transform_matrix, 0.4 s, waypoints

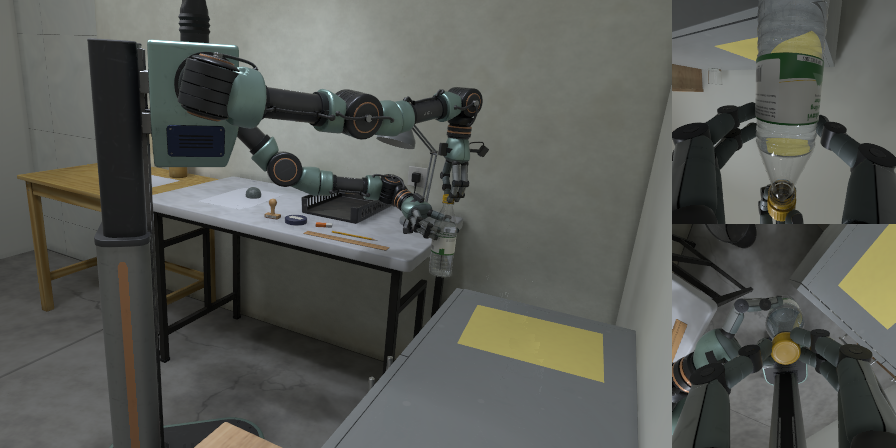R 682 -67 1044, -2 0 -100, -6 -100 0, 20, tips 0 -19 145, 12 14 146, -12 21 146. L 674 -67 947, 31 -91 -26, 95 32 0, 52, tips 0 37 145, 12 -32 145, -12 -32 146. Camera 30 -1219 1342, 28 92 -29, 96 -27 5
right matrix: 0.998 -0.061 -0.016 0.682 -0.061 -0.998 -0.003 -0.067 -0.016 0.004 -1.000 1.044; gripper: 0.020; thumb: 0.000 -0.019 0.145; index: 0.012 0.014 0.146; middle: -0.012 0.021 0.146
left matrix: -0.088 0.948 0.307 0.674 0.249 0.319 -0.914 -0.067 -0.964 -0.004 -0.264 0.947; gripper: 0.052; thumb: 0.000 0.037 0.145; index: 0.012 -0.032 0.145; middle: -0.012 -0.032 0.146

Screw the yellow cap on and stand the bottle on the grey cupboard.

right matrix: 0.997 -0.073 -0.013 0.682 -0.073 -0.997 0.000 -0.067 -0.013 0.001 -1.000 1.045; gripper: 0.005; thumb: 0.000 0.001 0.136; index: 0.012 0.006 0.142; middle: -0.012 0.002 0.139
left matrix: -0.090 0.946 0.312 0.674 0.247 0.325 -0.913 -0.067 -0.965 -0.005 -0.263 0.948; gripper: 0.065; thumb: 0.000 0.046 0.146; index: 0.012 -0.043 0.146; middle: -0.012 -0.042 0.146
